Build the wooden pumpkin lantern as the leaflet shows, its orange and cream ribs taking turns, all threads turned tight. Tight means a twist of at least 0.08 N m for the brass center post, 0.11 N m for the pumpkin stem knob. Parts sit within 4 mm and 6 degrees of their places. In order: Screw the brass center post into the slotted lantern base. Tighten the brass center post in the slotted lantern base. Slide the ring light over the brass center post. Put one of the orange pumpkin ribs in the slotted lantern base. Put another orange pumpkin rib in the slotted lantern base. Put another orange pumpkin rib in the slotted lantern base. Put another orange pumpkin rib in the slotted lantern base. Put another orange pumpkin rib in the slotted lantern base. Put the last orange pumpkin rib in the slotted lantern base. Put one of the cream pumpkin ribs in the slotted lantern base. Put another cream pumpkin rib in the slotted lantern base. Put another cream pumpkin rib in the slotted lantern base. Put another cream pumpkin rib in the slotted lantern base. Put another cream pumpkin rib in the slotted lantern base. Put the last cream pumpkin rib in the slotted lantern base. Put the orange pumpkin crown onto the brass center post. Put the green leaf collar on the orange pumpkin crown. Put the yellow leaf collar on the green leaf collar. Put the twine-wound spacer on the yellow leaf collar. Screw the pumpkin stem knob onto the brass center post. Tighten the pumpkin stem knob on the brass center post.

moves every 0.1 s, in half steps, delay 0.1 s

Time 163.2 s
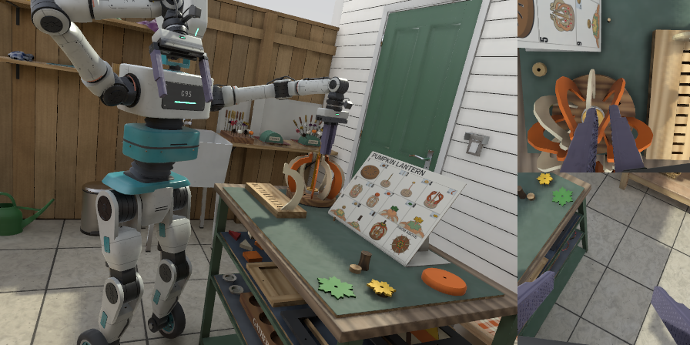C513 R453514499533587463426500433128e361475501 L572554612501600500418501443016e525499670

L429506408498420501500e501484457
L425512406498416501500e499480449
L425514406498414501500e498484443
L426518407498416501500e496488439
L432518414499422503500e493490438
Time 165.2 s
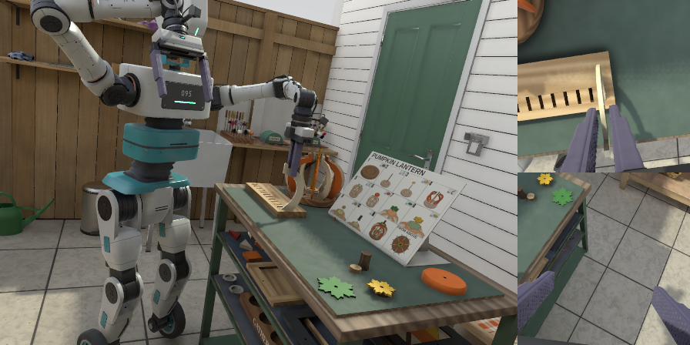C513 R453514499533587463426500433128e361475501 L538571568501600500538500407016e524497641

L500500500500500500484
hold
hold
hold
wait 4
L498480501
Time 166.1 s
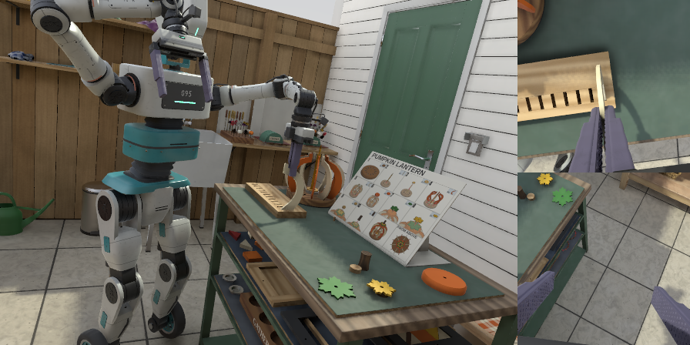C513 R453514499533587463426500433128e361475501 L538571568501600500538500407005e524497641

L498458501
L500446500e491474500
L502446504500504500500e490474503
L509456518500526500500e497484517
L516468537500552500500e504494534
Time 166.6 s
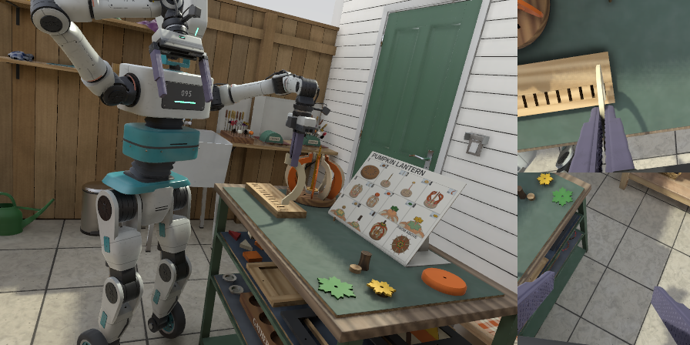C513 R452514499533587463426500433128e361475501 L538561568501600500536500407005e522492641

L524480553500572500500e508502547
L527488562502586499500e510510555
L530494568502594499500e510514560
L531500570502598499500e508516559
L533502573503602501500e505518558
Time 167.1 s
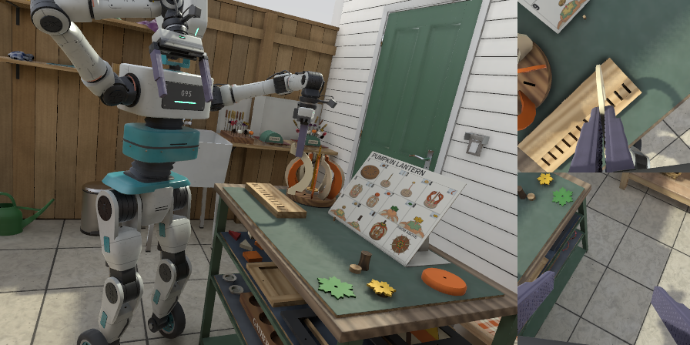C513 R453514499533587463426500433128e361475501 L545555582501600499469500405005e524494655

L533504573502602499500e503520559
L532506571502602499500e500520558
L532508571502602499500e499522555
L533510569500598500500e497522551
L530512568500596500500e495520547
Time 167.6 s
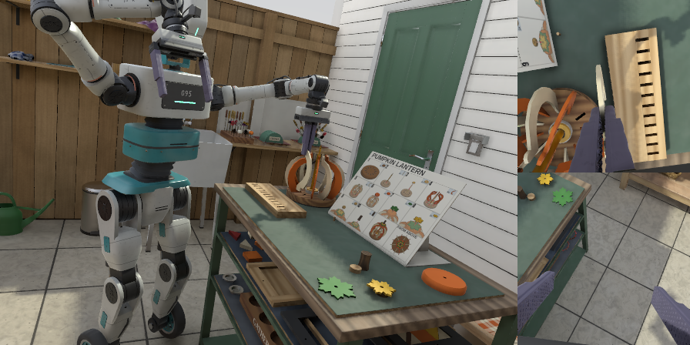C513 R453514499533587463426500433128e361475501 L553557602501600500404501471005e525499671

L528512564502592499500e491516545
L525514559502584499500
L521516550502570499500
L518518540500556500500
L509520522500534500500
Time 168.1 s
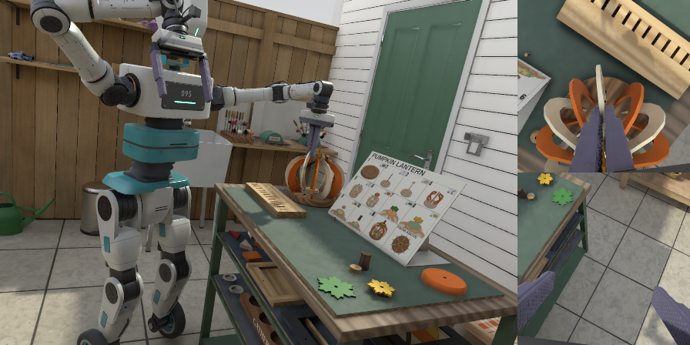C513 R453514499533587463426500433128e361475501 L560560619500600500413500549005e523505683

L504518507
L500512500
hold
hold
hold
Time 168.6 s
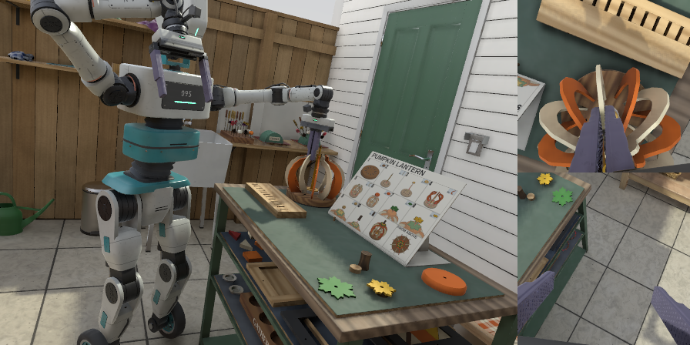C513 R453514499533587463426500433128e361475501 L562564622500600500421500562005e522507685

L499504498
L501510497
L501516497
L499518498
L498522501
L500524500
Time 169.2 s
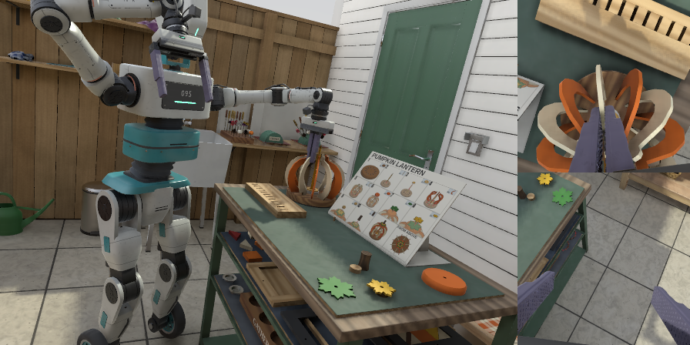C513 R453514499533587463426500433128e361475501 L562567621500600500421500562005e523508685

L500516500
L500506500
hold
hold
L500504500500500500511
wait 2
